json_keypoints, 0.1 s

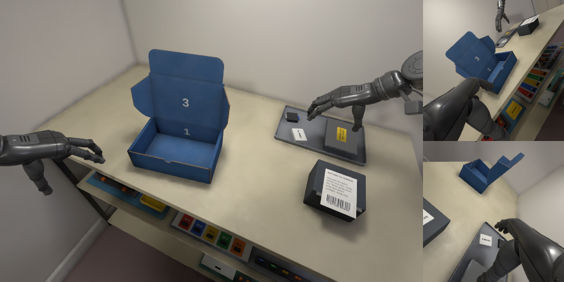R 489 -476 121, 11 -4 -99, 58 82 3, 96, tips 15 -17 121, 21 109 122, 4 110 123, -12 110 119, -28 108 100. L 441 214 134, 6 -13 -99, -48 87 -14, 96, tips 15 12 123, 24 -106 124, 7 -107 125, -10 -40 66, -22 -39 60. Base. Head -13 42. Camera 119 -19 525, 66 -16 -73, -22 -98 2
{"right": {"points": [476.3, -470.9, 239.8, 455.6, -523.3, 119.0, 522.4, -428.5, 122.2], "thumb": [15.1, -16.5, 120.5], "index": [21.0, 109.5, 122.1], "middle": [3.9, 110.2, 123.4], "ring": [-12.4, 110.5, 119.5], "little": [-28.1, 108.4, 99.6]}, "left": {"points": [433.8, 228.8, 252.8, 412.9, 264.0, 126.0, 468.7, 163.6, 142.0], "thumb": [15.4, 11.7, 122.9], "index": [24.1, -106.0, 124.2], "middle": [6.6, -106.7, 124.9], "ring": [-9.7, -40.0, 66.4], "little": [-21.7, -39.0, 59.9]}, "base": [0.0, 0.0, 0.000], "head": [-0.221, 0.727]}

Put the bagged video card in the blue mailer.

{"right": {"points": [491.7, -530.3, 237.3, 469.9, -585.3, 117.9, 539.2, -492.3, 118.7], "thumb": [15.1, -16.7, 120.4], "index": [21.1, 110.4, 122.3], "middle": [3.9, 109.9, 123.5], "ring": [-12.4, 110.0, 119.4], "little": [-28.3, 107.8, 99.9]}, "left": {"points": [433.8, 229.2, 252.4, 412.8, 264.2, 125.6, 468.6, 163.8, 141.6], "thumb": [15.5, 11.5, 122.7], "index": [24.5, -106.7, 123.8], "middle": [6.5, -106.8, 124.9], "ring": [-9.9, -40.8, 65.6], "little": [-21.6, -39.1, 59.4]}, "base": [0.1, 0.1, 0.000]}
